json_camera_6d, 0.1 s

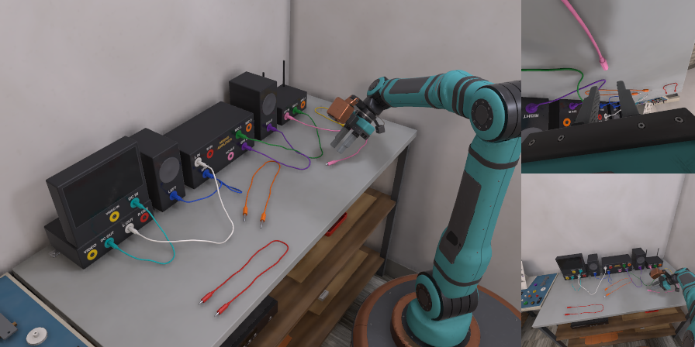R 253 -88 1588, -63 76 18, 43 53 -73, 29. Camera 955, -2 -80 -60
{"arm": {"position": [0.253, -0.088, 1.588], "rotation": [0.645, 0.379, 0.664, 0.433, 0.534, -0.726], "gripper": 0.029}}

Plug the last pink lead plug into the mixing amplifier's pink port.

{"arm": {"position": [0.246, -0.065, 1.603], "rotation": [0.647, 0.369, 0.667, 0.447, 0.525, -0.724], "gripper": 0.029}}
